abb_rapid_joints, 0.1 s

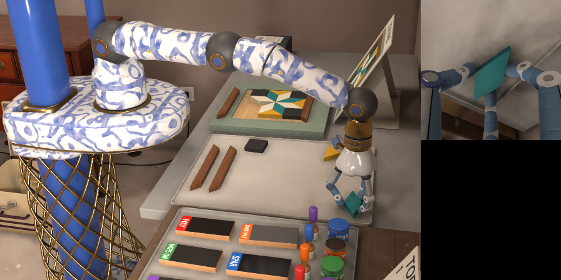R joints 16 82 10 30 -11 68 -16, 696 -152 822, 0 0 -100, 100 9 0, 42, tips 0 -30 147, 25 15 146, -24 14 146. Torso joints 586. Base. Camera 718 -1303 1594, -27 84 -46, 96 27 -7
MoveAbsJ [16.0,81.7,10.2,30.3,-10.9,68.2,-15.6], vmax, fine, tool0;
g_MoveTo 42.4;
Set_thumb [0.0,-30.1,146.5];
Set_index [25.2,15.0,146.0];
Set_middle [-24.4,14.3,146.4];
Set_torso [586.0];
Set_base [0.0,0.0,0.0];

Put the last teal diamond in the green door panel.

MoveAbsJ [16.2,77.8,10.3,35.2,-10.9,67.3,-15.7], vmax, fine, tool0;
g_MoveTo 26.8;
Set_thumb [0.0,-26.0,145.7];
Set_index [21.5,12.1,145.3];
Set_middle [-21.3,11.7,145.2];
Set_base [0.0,-0.1,0.0];
